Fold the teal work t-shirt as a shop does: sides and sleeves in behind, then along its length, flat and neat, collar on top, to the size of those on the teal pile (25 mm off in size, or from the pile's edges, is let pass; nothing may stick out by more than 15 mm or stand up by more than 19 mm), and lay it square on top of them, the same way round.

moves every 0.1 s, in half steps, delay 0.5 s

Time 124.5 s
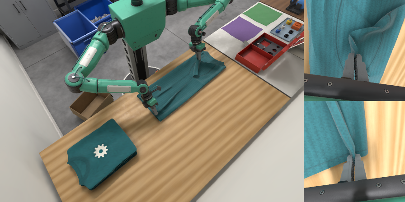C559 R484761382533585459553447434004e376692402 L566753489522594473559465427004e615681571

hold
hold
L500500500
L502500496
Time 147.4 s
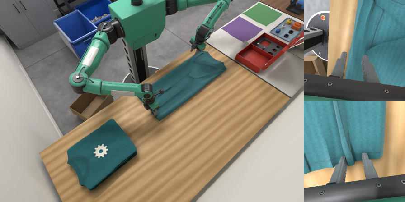C559 R481766387513598484562479424032e383690400 L558748502487598516562521424032e615677570

hold
R498498500502500504500
R498496500508500506500
R500492500511500511500
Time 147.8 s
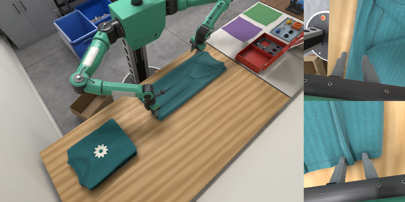C559 R482766385513598484562479424032e384690400 L558748502486598516562521424032e615677570

R500490502515500513500
R498490502519500517500
R494492504521500519500
R494492506523500519500
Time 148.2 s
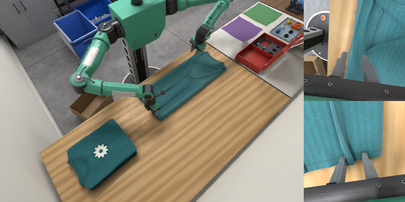C559 R482766385512598485562480424032e385690399 L558748502487598516562521424032e615677570

R491494510523500519500
R489496513523500519500
R487496515521500517500
R485496517517500513500
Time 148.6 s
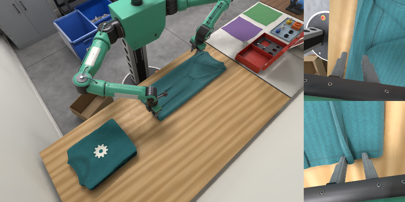C559 R482764385503600496563495423032e390689398 L558748502487598516562521424032e615677570

R483498521512500509500
R478498527
R474500531
R474500529
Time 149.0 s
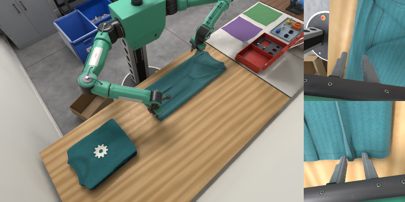C559 R480763387488598513562518424032e397689397 L558748502487598516562521424032e615677570

R479498525498500500500
R485494519496500498500
R489488515494500496500e480486503
R491480512492500494500
